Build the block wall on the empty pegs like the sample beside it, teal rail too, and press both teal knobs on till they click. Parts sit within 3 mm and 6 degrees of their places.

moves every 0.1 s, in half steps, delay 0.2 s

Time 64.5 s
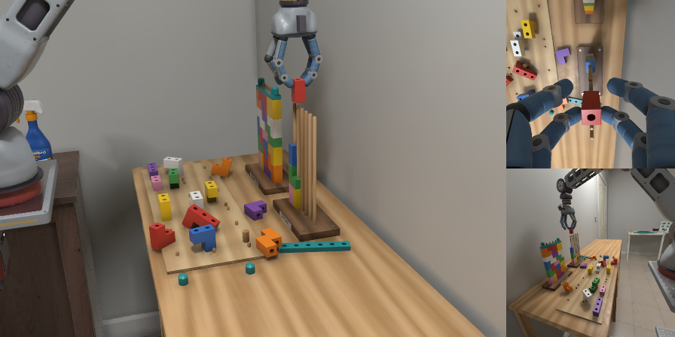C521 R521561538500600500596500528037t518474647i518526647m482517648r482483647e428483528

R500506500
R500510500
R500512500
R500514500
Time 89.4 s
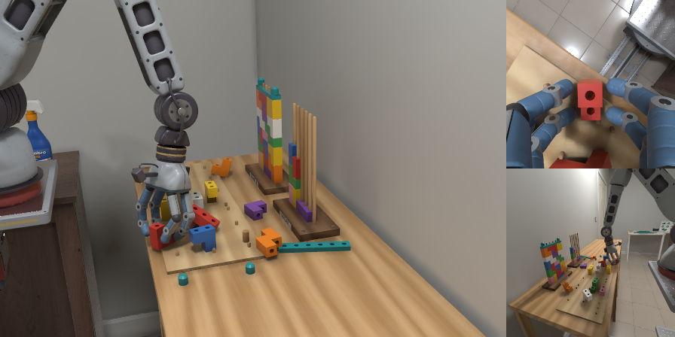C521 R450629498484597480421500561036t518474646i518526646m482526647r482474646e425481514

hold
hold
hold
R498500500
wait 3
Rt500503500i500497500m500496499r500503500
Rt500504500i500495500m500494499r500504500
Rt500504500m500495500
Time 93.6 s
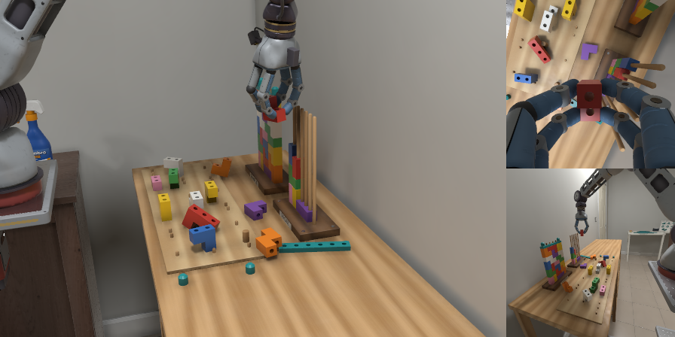C521 R515567521491597521588498547018t518483646i518517646m482516646r482482646e427482516

R555490517505534505500
R530512510503518504500
hold
hold
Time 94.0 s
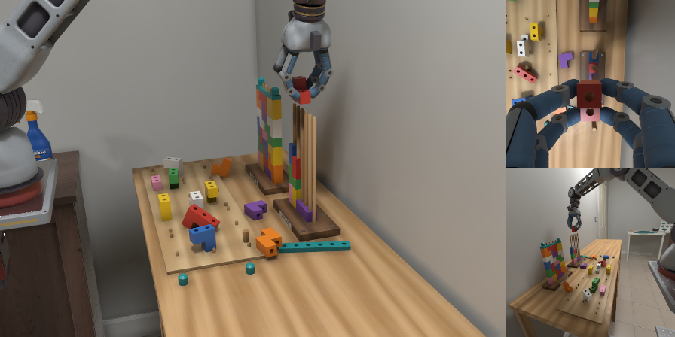C521 R525565524493597525596500527018t518483646i518517646m482516646r482482646e436490515

hold
R500500500i500486495r500515494
hold
R500506502500496500500
R501512504500494502500
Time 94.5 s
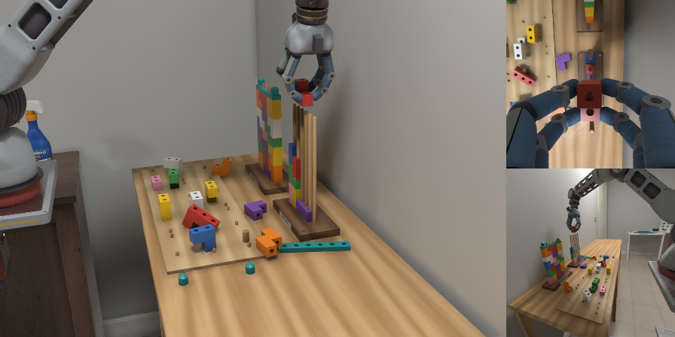C521 R525565524493597525596500527018t518483646i518517646m482516646r482482646e436490515

R501516504
R500514502
R500512500
R500518500
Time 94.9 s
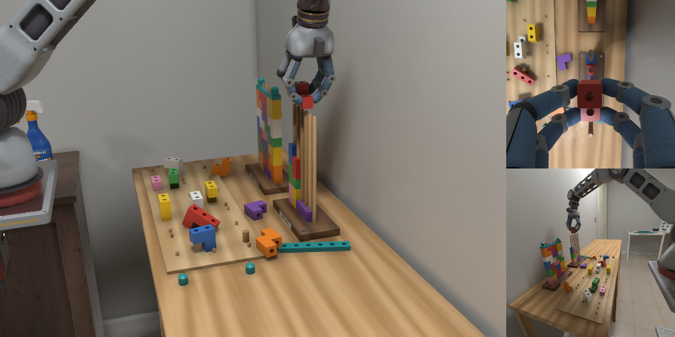C521 R525567525491597525595501530018t518483646i518517646m482516646r482482646e437491516

R500544500
R502570500
R502586500
R500582500
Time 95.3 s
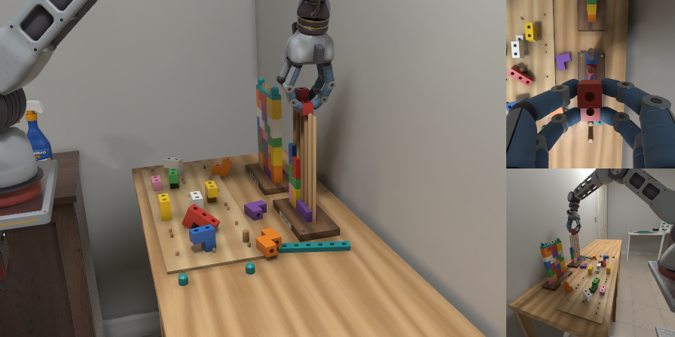C521 R525573525491596525595501530018t518483646i518517646m482516646r482482646e439493516

R500568500
R500548500
R500528500
R500520500
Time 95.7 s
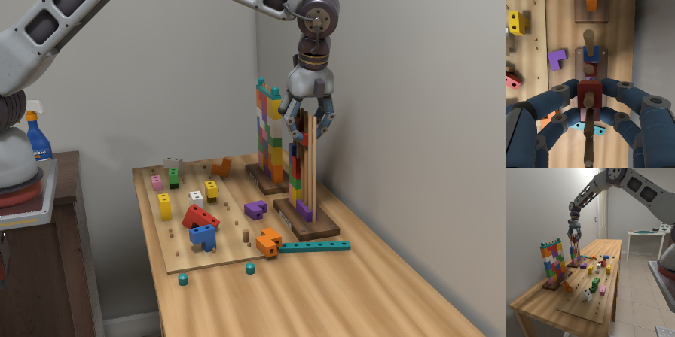C521 R525588525491596525595501530018t518483646i518517646m482516646r482482646e442496515

hold
hold
hold
Rt500508497i500489496m500489496r500511496
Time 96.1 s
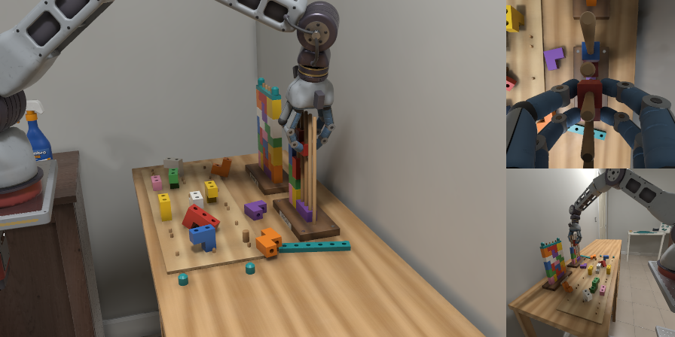C521 R525592525491596525595501530018t518483646i518517646m482516646r482482646e442497515

Rt500503499i500496499m500496499r500504499
Rt500499500i500501500m500501500r500499500
hold
Rt500499500r500499500
Rt500499500i500501500m500501500
Rt500497500i500503500m500503500r500497500
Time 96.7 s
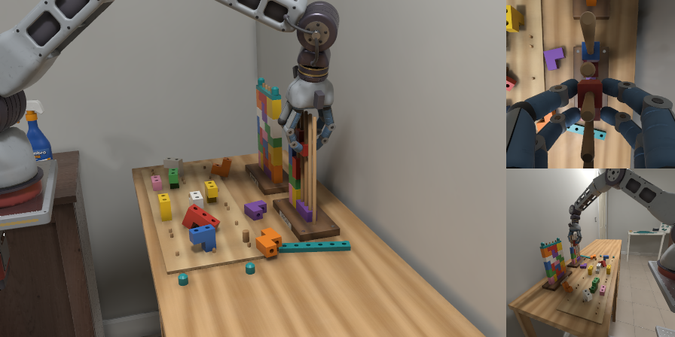C521 R525592525491596525595501530022t518481646i518519646m482518646r482480646e442497515

Rt500493500i500507500m500508500r500493500
Rt500491500i500509500m500510500r500491500
Rr500494500
hold
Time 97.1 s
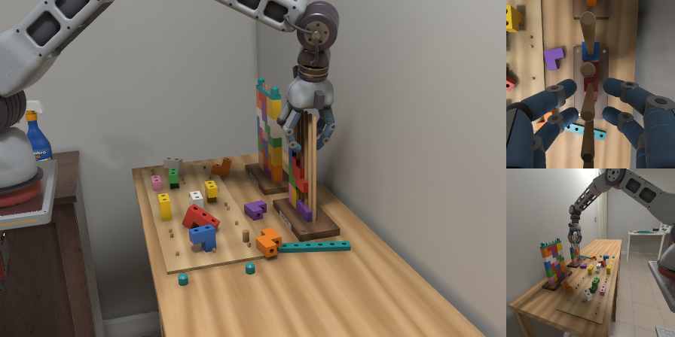C521 R525591525491596525595501530035t518474647i518525646m482525646r482474646e442497515

Rr500499500
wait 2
R500494500
R500476500
R500454500
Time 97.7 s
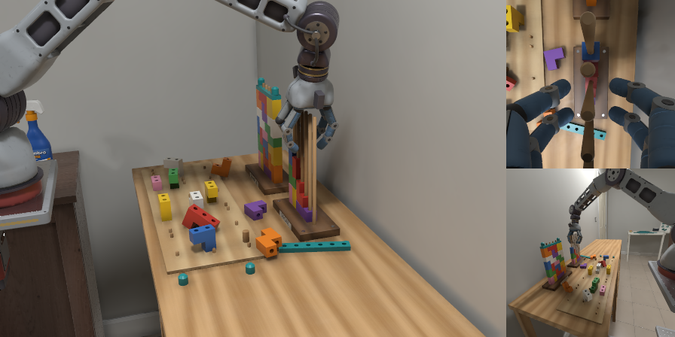C521 R525591525491596525595501530042t518471647i518529646m482529646r482472646e442497515

R500424500
R500400500
R496384499
R487388494500498500500
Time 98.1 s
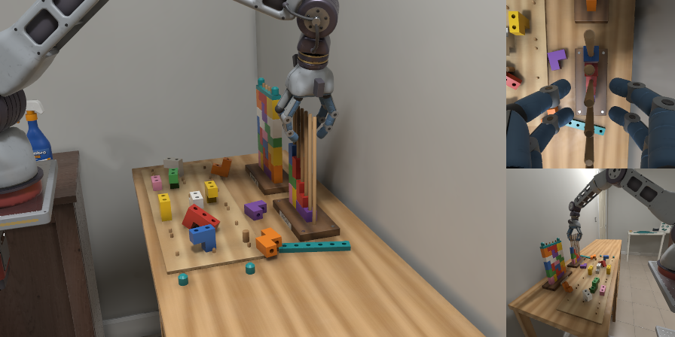C521 R525580525491597525595501530042t518471647i518529646m482529646r482472646e439493516

R467404480500488498500
R445430465499474494500
R427480453496456488500
R419526450496444484500
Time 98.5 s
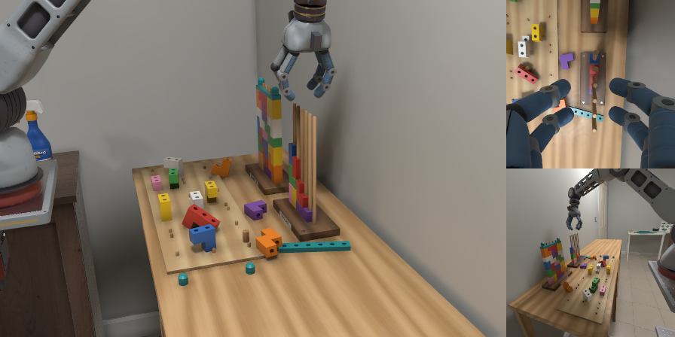C521 R521560522491597524594500535042t518471647i518529646m482529646r482472646e431485515

R421558454496436484500
R428566455494434485500
R434570458492432485500
R436568460492430485500
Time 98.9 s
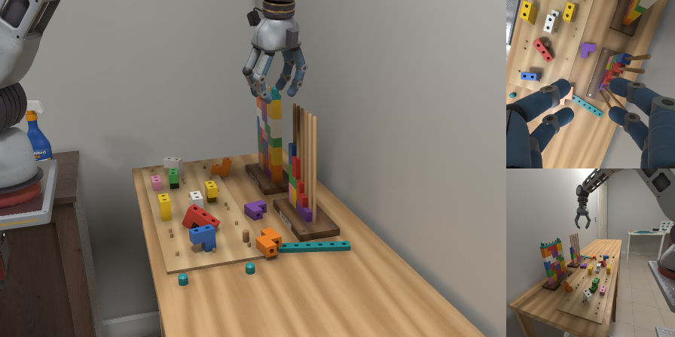C521 R504567511494598518569491572042t518471647i518529646m482529646r482472646e419476513

R438566460492430487500
R439564462492430489500
R437566462492430489500
R434568460491430489500
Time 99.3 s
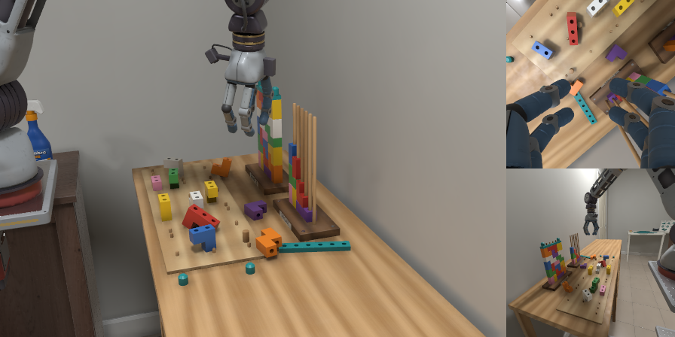C521 R493578504496599512532490594042t518471647i518529646m482529646r482472646e412472512

R434572460491430491500
R434578460491432493500
R440588461491438495500
R447590467492446497500
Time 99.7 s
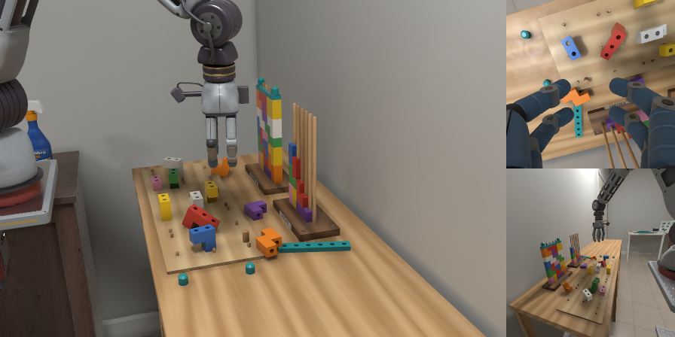C521 R480592496498600505484495599042t518471647i518529646m482529646r482472646e409471509

R467580478494464499500
R485558492496484499500
R498532498
hold
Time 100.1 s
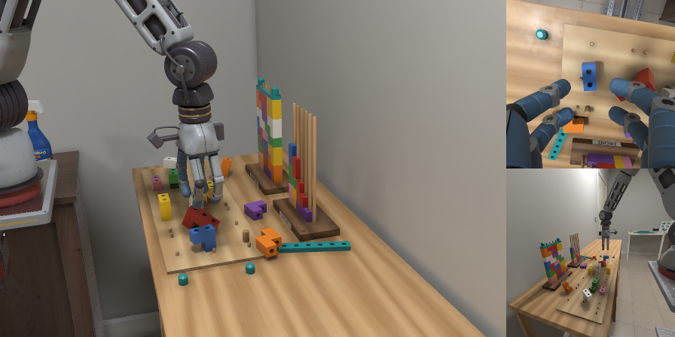C521 R471610490500600500453500588042t518471647i518529646m482529646r482472646e414474506

R500500500500500500500
hold
hold
R500516500t500503500i500497500m500497500r500502500
R500534500t500503499i500495499m500495499r500504499
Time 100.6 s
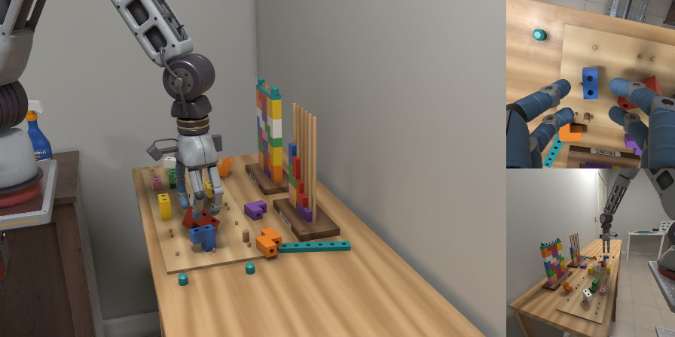C521 R471612490500600500453500588042t518471647i518529646m482529646r482472646e415474506

R500552500t500501500i500499500m500499500r500501500
R500556500t500501500i500498500m500498500r500502500
R500548500t500505499i500493499m500493499r500507499
R500530500t500501500i500499500m500499500r500501500
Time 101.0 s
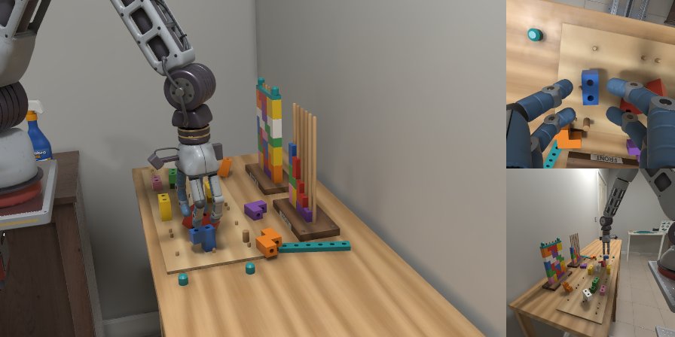C521 R471619490500600500453500588037t518473646i518526646m482526646r482474646e421478504

R500512500500498500500i500502501m500502501r500498501
Ri500504501
hold
hold
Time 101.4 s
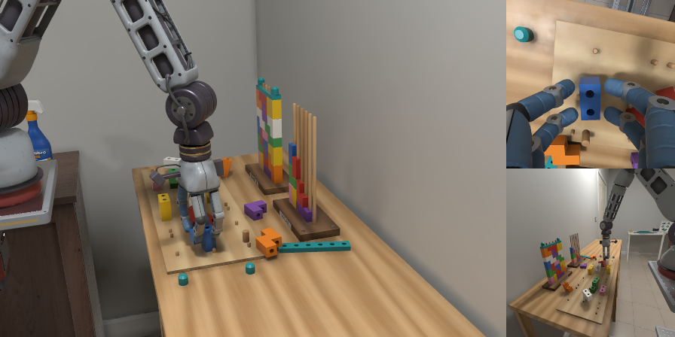C521 R471624490500600500452500588034t518475646i518524647m482525646r482475646e423481504

Rt500503501i500496500m500496500r500504500
Rt500504501i500495500m500494500r500505500
Rt500505500i500495500r500506500
Rt500506500i500495500m500494500r500505500
Rt500506500i500495500m500494500r500506500
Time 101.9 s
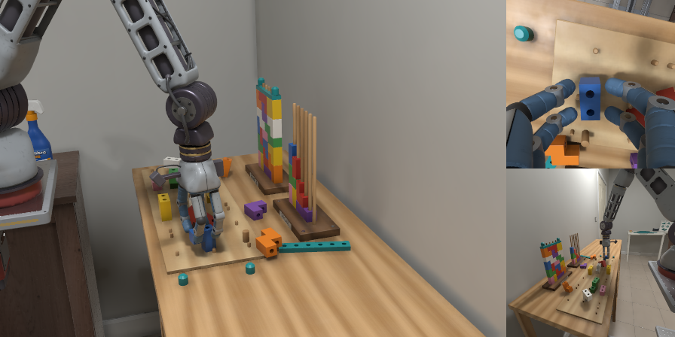C521 R471624490500600500452500588027t518478647i518521647m482521647r482478647e423481504

Rt500505500i500495500m500494500r500506500
Rt500502499i500498499m500498499r500502499
Rt500505498i500492497m500492497r500508497
Rt500510496i500486494m500485494r500514494
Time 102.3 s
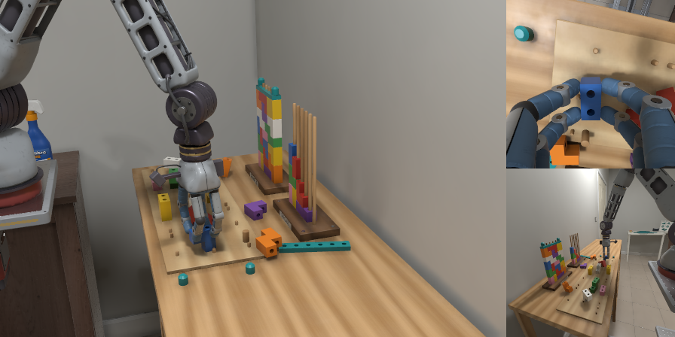C521 R471624490500600500452500588020t518483647i518519647m482518648r482482647e423481504

Rt500512495i500483493m500482493r500517493
R500488500
R500466500
R509436507500504500500
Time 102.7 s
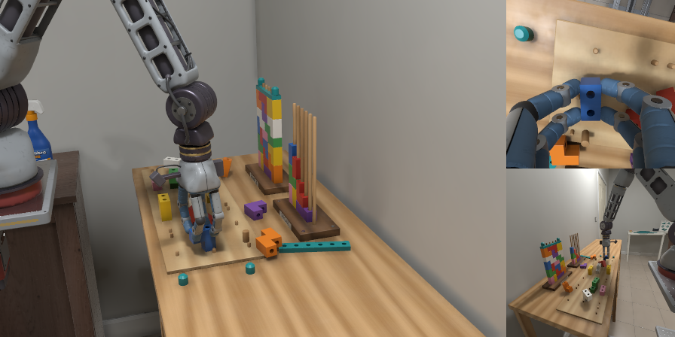C521 R471623490500600500452500588018t518484646i518518646m482517647r482483646e423480504

R524414517500512500500
R542402527500526500500
R555404535500544500500
R564412540502558500500
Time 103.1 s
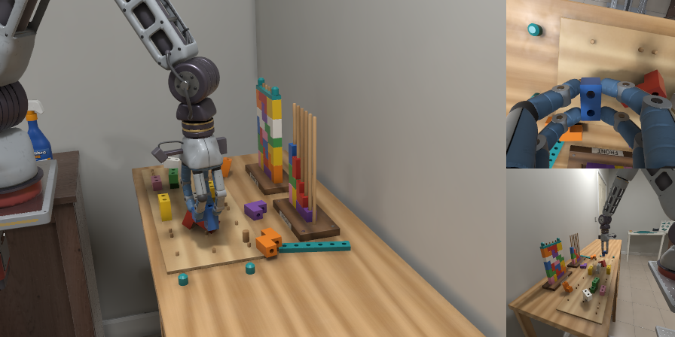C521 R475608493500600500460500592018t518484646i518518646m482517647r482483646e415474508

R566420544502568500500
R566428542502570502500
R566434542500572502500
R566436540500572500500
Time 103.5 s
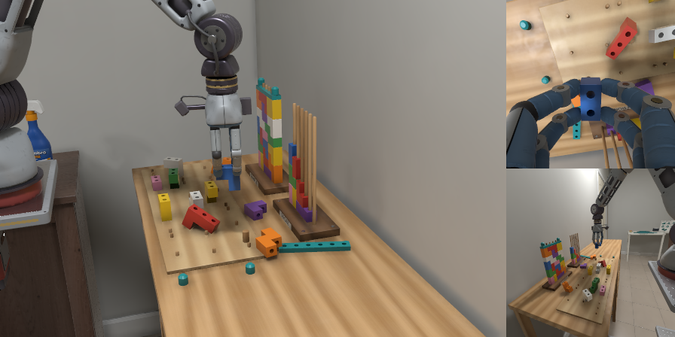C521 R489590502500600500509500600018t518484646i518518646m482517647r482483646e413472513

R564436540500572500500
R562436540502572500500
R564438540502572500500
R566436542500572500500
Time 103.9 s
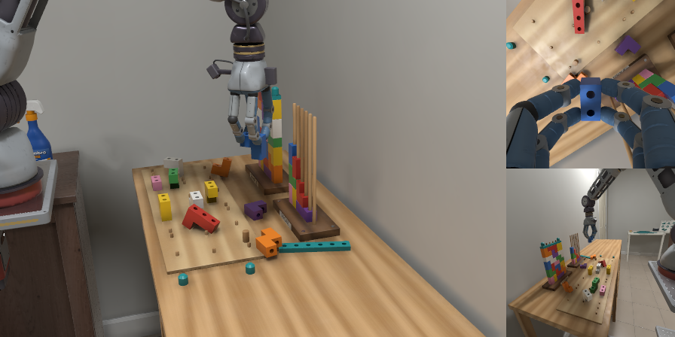C521 R502577511500600500555500583018t518484646i518518646m482517647r482483646e416474516

R570434543500572500500
R570430545500570500500
R573428547502566500500
R564448542502552500500
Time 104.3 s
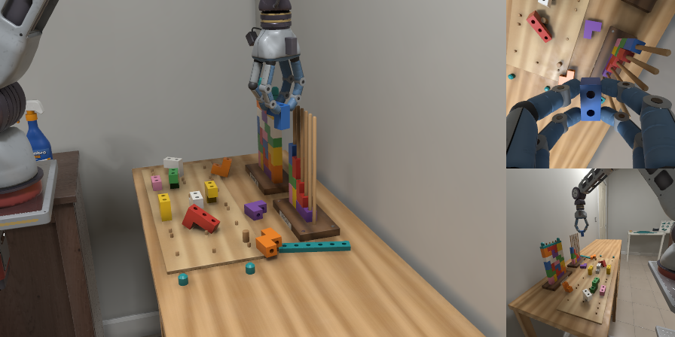C521 R514565518500600500585500552018t518484646i518518646m482517647r482483646e423478520

R548482530500532498500
R526506515500516500500
R511508507
hold
